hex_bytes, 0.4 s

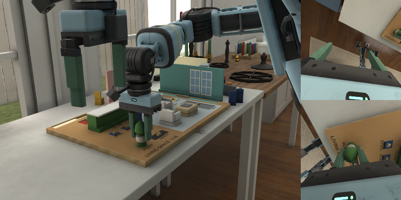R -34 341 775, 1 100 -1, -81 2 58, 36. L -82 123 468, 0 100 -1, 41 1 91, 110. Base. Camera 393, -1 30 95, 100 3 0

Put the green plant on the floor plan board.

7FF800822800800800BFF800800800800800800000800800800
